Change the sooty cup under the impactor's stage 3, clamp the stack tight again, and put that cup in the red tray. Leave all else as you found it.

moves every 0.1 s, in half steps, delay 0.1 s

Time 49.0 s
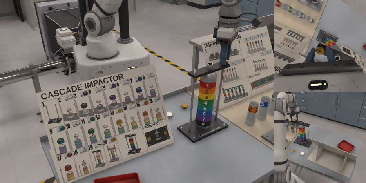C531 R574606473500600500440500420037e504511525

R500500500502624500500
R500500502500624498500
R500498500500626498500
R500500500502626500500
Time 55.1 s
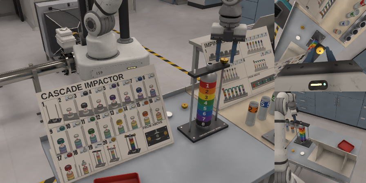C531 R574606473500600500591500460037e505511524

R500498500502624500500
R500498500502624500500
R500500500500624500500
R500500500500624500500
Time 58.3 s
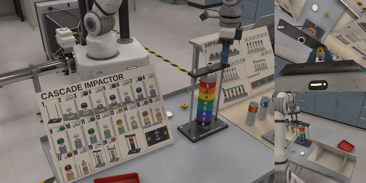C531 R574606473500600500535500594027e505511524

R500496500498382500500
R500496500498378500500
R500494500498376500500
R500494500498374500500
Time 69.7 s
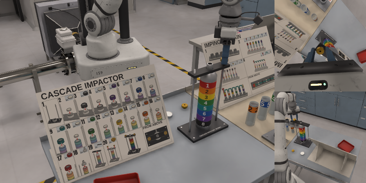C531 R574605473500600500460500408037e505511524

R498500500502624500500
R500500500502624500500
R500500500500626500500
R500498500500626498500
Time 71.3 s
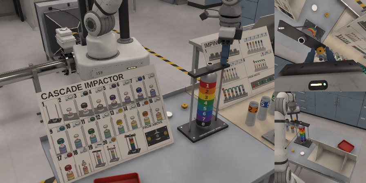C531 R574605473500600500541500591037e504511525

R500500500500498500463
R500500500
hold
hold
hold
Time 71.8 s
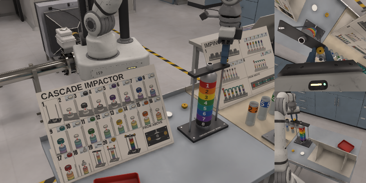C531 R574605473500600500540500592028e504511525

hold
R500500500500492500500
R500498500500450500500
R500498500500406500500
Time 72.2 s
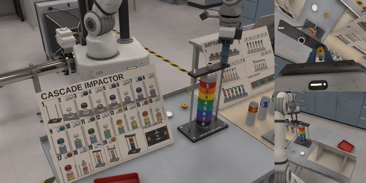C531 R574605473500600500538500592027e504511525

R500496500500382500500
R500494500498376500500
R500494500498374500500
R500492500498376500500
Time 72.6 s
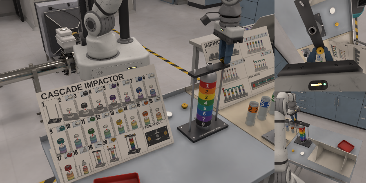C531 R574605473500600500463500593027e504511525

R500492500498376500500
R500492500498376500500
R500492500498376500500
R500492498496376499500
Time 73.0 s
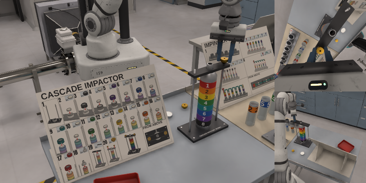C531 R574605473500600501404500529027e504511524

R500492498496374499500
R500492498498374500500
R500500500500376500500
R500502500500376500500
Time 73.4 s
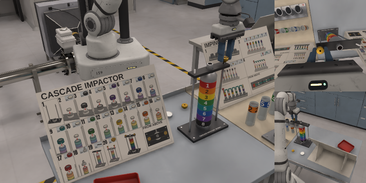C531 R574604473500600500418500443027e504510525

R500500500498376500500
R500500500498384500500
R500500500498426500500
R500500500500470500500
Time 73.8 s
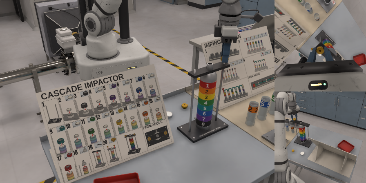C531 R574604473500600500491500400027e504510525

hold
hold
R500486500
R497472506
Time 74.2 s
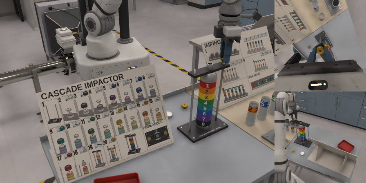C531 R574604473500600501504501400027e504510525

R485468526498504500500
R469474551500508500500
R452484581500520500500
R440496599500532500500
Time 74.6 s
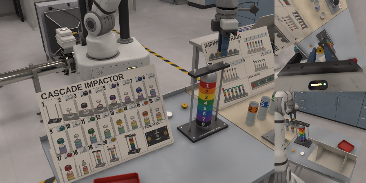C531 R571599478500600500501500400027e500506529

R435508607502542500500
R437524605502546500500
R444554588502546500500
R454584569502546500500
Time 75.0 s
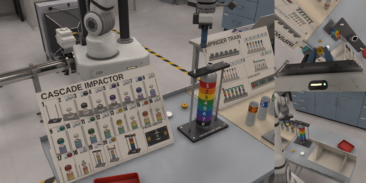C531 R558600499501600499474500403027e488497542

R466608547502548500500
R475620530502548500500
R480624521502548500500
R483626515500548500500
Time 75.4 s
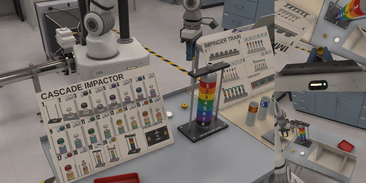C531 R550621511500600500443500418027e491498542

R485626514500546500500
R485626514500544500500
R488622510500534500500
R490616509500522498500
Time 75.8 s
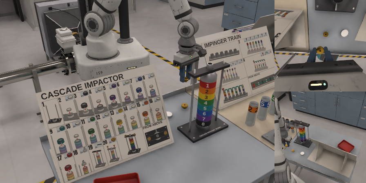C531 R547645514500600500421500438027e506508535

R495594505
R498570502
R500546500
R500530500
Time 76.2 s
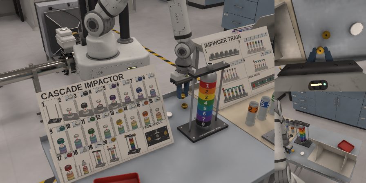C531 R546667515500600500414500450027e520521529

R500514500
hold
hold
R500504500500500502540
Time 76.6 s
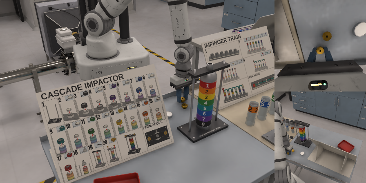C531 R546672515501600500414501450027e522523527

R500504500500500500540
R500502500500500500540
R500496500500500500540
R500476502500500500533
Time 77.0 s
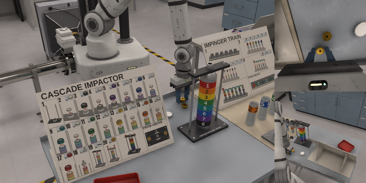C531 R546672515500600500414500450036e522524527

R498456500500498500500
R497428495500492500500
R496404489500482500500
R493386483500464500500
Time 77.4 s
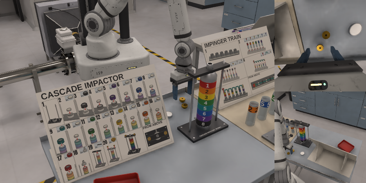C531 R546666515500600500414500449072e517517530

R490380476500448500500
R489380472500438502500
R487382469500434502500
R487382469500434502500
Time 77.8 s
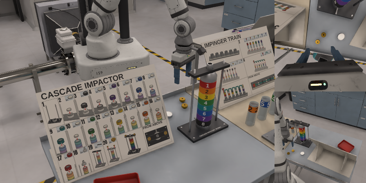C531 R544643511501600500432501426073e499503536

R487382467500434500500
R493384460498434500500
R501390449498434500500
R513406433500434502500
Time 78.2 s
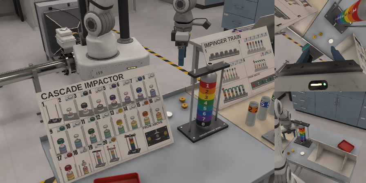C531 R541615503501600500480500402073e482495543

R528428418500434502500
R545458404500436502500
R556482398498440502500
R558496396498454500500
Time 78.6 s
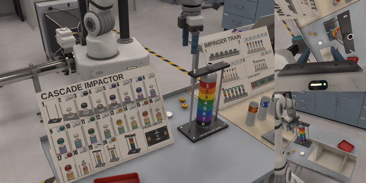C531 R545599489500600501522500402073e483496538

R555500404498472500500
R543502428500486500500
R528502452
R514500478
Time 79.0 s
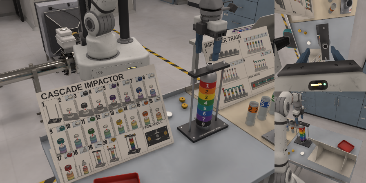C531 R557598467500600501549501413073e494504526

hold
R500500500
hold
hold
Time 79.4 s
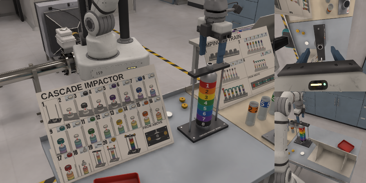C531 R559598464500600501550501413073e495506524

hold
hold
R500522500
R500546500
R500570500
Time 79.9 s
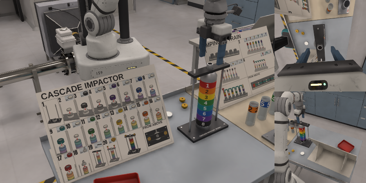C531 R559601464500600500549500413073e496506523

R500576500
R500564502
R500540500
R500518500
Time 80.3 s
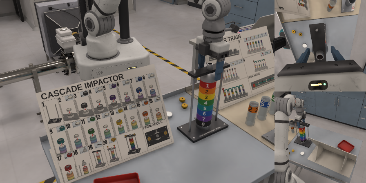C531 R559615464500600501549501413073e499510520

R500506500
hold
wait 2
R500498500498500500460
R500498500498500500460
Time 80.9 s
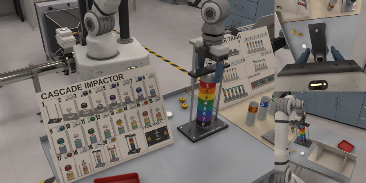C531 R559617464500600500549500413073e500511519

R500500500500500500460
R498500500500500500460
R498500500500500500490
R500500500500500500490
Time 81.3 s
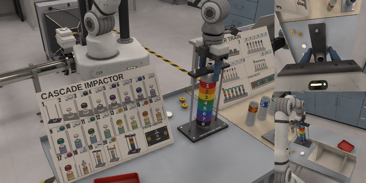C531 R559617464500600500549500413058e500510519

R500492500500500500490
R500478500
R497462504
R497450508
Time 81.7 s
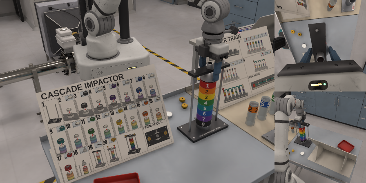C531 R559615464500600500549500413057e499510520

R485454528
R468470555
R449486585
R440494603
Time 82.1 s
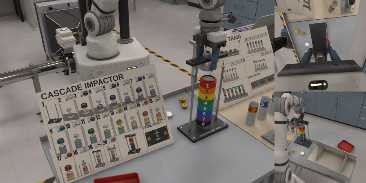C531 R557607468500600500549500413057e494504526

R437510607502500500500
R438532603
R444560588
R454588567
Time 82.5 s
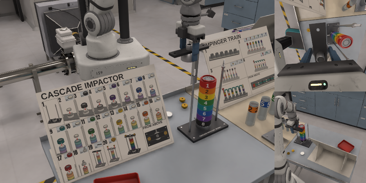C531 R543609492500600500549499413057e483496539

R464610545
R473622528
R479626519
R481626515
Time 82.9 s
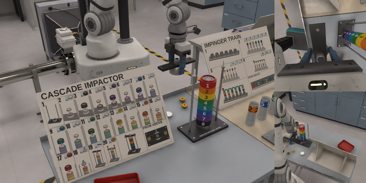C531 R535631503500600500550500413057e488498537

R484624513
R488622512
R490606509
R495584503
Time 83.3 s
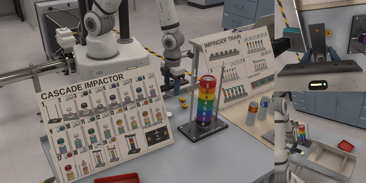C531 R532654505500600500549500413057e505511525

R498558500
R500538500
R500520500
hold
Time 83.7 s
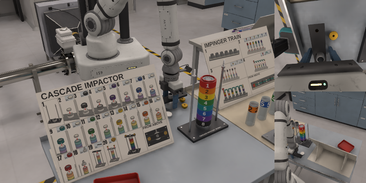C531 R531671506500600500550500413057e514521518

hold
R500504500500500500516
R500502500
hold
R500498500
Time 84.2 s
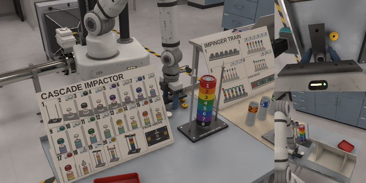C531 R531672506500600500550500413059e515522518

R500478500
R498456502
R498428502
R500404500500504500500
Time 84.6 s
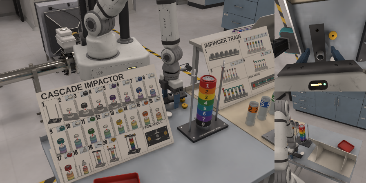C531 R531668506500600500550500413073e512518520

R505386497500520500500
R512380492500538500500
R519380485500560500500
R524382480502578500500
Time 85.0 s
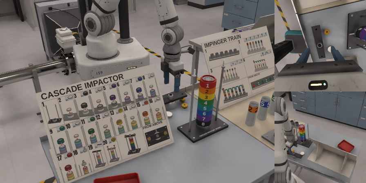C531 R532649506500600500541500409073e497504531

R529386473502588500500
R535392461502588500500
R545412441500588500500
R554434422500588500500
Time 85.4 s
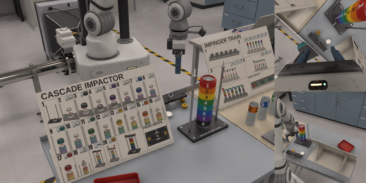C531 R537624501500600500487500401073e485496539

R561464405502588500500
R562486397502584500500
R560498399500566500500
R554500408498544500500
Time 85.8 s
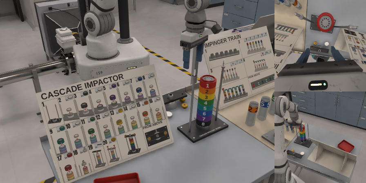C531 R548612484500600500430500428073e491501531

R540500430498522498500
R528500452500508498500
R514500476
hold
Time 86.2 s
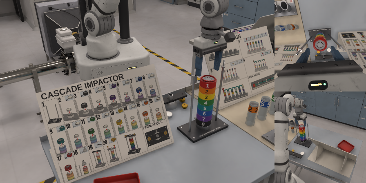C531 R558612466500600500413500451073e498509521

hold
R498500502498500500500
R500500500
hold
